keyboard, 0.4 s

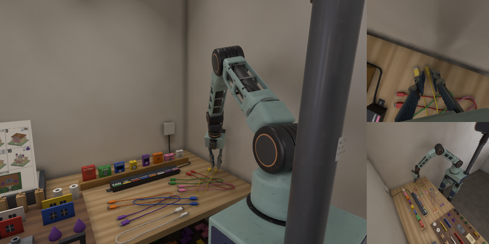R 175 468 1053, 10 97 24, 92 0 -39, 21. Camera 518, 0 22 98, 100 0 0

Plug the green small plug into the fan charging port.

> d1 f22 w6
